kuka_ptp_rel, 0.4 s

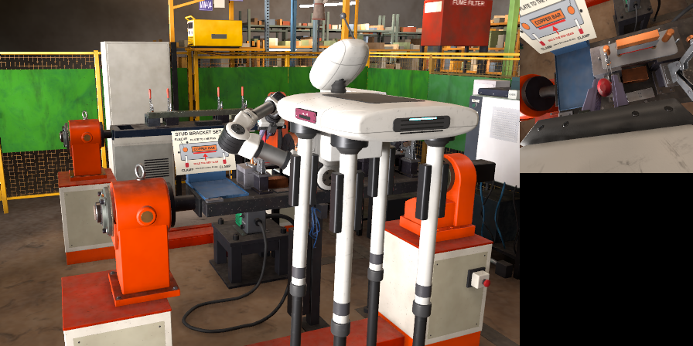R joints -81 110 57 126 89 79 -56, 691 55 1236, 67 2 -74, 1 -100 -2, 19. Torso joints 683. Base. Camera -1309 882 1602, 90 -36 -24, -37 -93 0

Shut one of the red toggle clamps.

PTP_REL {A1 1.24, A2 0.28, A3 1.21, A4 -1.54, A5 1.46, A6 -0.83, A7 0.06}
GRIP(0.4)
